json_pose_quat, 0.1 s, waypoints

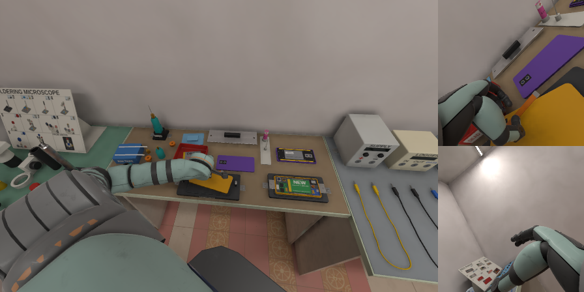R 296 -393 159, 100 5 8, 2 -93 36, 81, tips 13 -10 103, 18 89 104, 3 90 105. L 380 345 32, 0 0 -100, -82 -58 0, 10, tips 14 -23 91, 15 -55 92, 5 -37 62. Base. Head 37 45. Camera 98 49 659, 50 42 -76, 60 -80 -5
{"right": {"position": [0.296, -0.393, 0.159], "rotation": [0.114, 0.663, 0.142, 0.727], "gripper": 0.081, "thumb": [0.013, -0.010, 0.103], "index": [0.018, 0.089, 0.104], "middle": [0.003, 0.090, 0.105]}, "left": {"position": [0.380, 0.345, 0.032], "rotation": [0.001, 0.888, -0.459, -0.001], "gripper": 0.010, "thumb": [0.014, -0.023, 0.091], "index": [0.015, -0.055, 0.092], "middle": [0.005, -0.037, 0.062]}, "base": [0.000, 0.000, 0.000], "head": [0.646, 0.794]}

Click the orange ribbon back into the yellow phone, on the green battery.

{"left": {"position": [0.388, 0.349, 0.028], "rotation": [0.001, 0.902, -0.432, -0.001], "thumb": [0.015, -0.023, 0.091], "index": [0.015, -0.056, 0.092]}, "head": [0.629, 0.791]}
